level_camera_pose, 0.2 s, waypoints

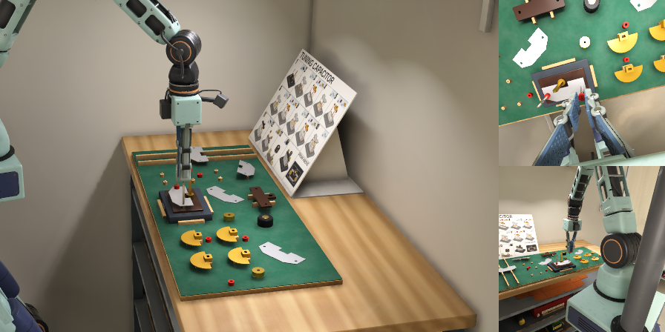R -122 723 1708, 0 100 0, 25 0 -97, 12. Base. Camera 851, 1 38 92, 100 -3 0
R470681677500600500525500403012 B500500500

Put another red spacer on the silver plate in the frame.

R470682677500600500525500403009
